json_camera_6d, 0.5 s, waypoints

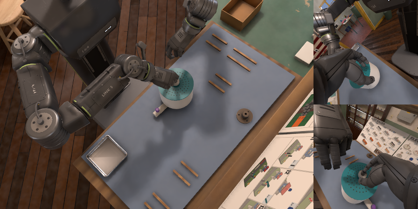R 49 -99 982, 25 2 97, 93 29 -24, 12, tips 13 22 104, 13 56 106, 5 37 60, -8 35 54, -18 33 49. L 76 -195 1005, 11 37 92, 83 -55 12, 38, tips 13 -14 104, 20 -64 105, 5 -64 105, -8 -34 55, -18 -33 50. Base. Camera 1904, -11 -37 -92
{"right": {"position": [0.049, -0.099, 0.982], "rotation": [0.286, -0.957, -0.051, 0.926, 0.289, -0.242], "gripper": 0.012, "thumb": [0.013, 0.022, 0.104], "index": [0.013, 0.056, 0.106], "middle": [0.005, 0.037, 0.060], "ring": [-0.008, 0.035, 0.054], "little": [-0.018, 0.033, 0.049]}, "left": {"position": [0.076, -0.195, 1.005], "rotation": [-0.550, -0.752, 0.363, 0.829, -0.546, 0.124], "gripper": 0.038, "thumb": [0.013, -0.014, 0.104], "index": [0.020, -0.064, 0.105], "middle": [0.005, -0.064, 0.105], "ring": [-0.008, -0.034, 0.055], "little": [-0.018, -0.033, 0.050]}, "base": [0.000, 0.000, 0.000]}

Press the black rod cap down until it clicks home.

{"right": {"position": [0.051, -0.090, 1.005], "rotation": [0.286, -0.957, -0.051, 0.927, 0.290, -0.239], "gripper": 0.012, "thumb": [0.012, 0.022, 0.104], "index": [0.013, 0.056, 0.105], "middle": [0.005, 0.037, 0.062], "ring": [-0.008, 0.034, 0.056], "little": [-0.018, 0.033, 0.049]}, "left": {"position": [0.075, -0.196, 1.005], "rotation": [-0.550, -0.752, 0.363, 0.828, -0.546, 0.123], "gripper": 0.039, "thumb": [0.013, -0.013, 0.105], "index": [0.020, -0.064, 0.105], "middle": [0.005, -0.065, 0.105], "ring": [-0.008, -0.034, 0.055], "little": [-0.018, -0.033, 0.050]}, "base": [0.000, 0.000, 0.000]}
